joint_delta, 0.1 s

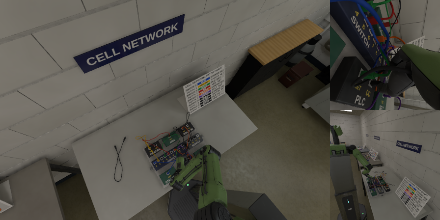R joints -50 28 105 -109 104, -85 -386 933, -70 14 -70, -27 -96 8, 8, tips 15 30 124, 15 63 125, 7 43 74, -10 40 66. Torso joints 935. Base. Camera 146 -369 2116, -26 -33 -91, -82 57 2

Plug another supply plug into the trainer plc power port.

R461531570479583492t501507498i501493498m500500498r500500498 B500500500
